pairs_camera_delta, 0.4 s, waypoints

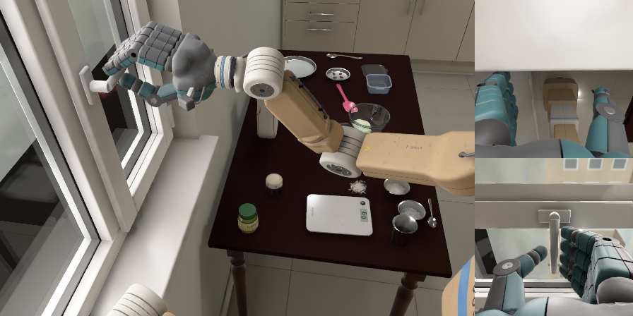R -212 -173 830, -98 -7 16, -6 -74 -67, 24, tips 0 -26 180, 43 23 183, 14 23 183, -14 23 183, -43 23 183. L -139 437 830, 6 74 67, 19 -67 72, 156, tips 0 97 180, 43 -93 183, 14 -93 183, -14 -93 183, -43 -93 183. Camera 1937, -5 -74 -67

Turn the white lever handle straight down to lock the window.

R: position x=+1 y=+0 z=+0 rotation rx=+0.0 ry=+0.0 rz=+0.0 grip=-9 thumb thumb_x=+0 thumb_y=+5 thumb_z=+0 index index_x=+0 index_y=-4 index_z=+0 middle middle_x=+0 middle_y=-4 middle_z=+0 ring ring_x=+0 ring_y=-4 ring_z=+0 little little_x=+0 little_y=-4 little_z=+0 | L: position x=+0 y=+0 z=+0
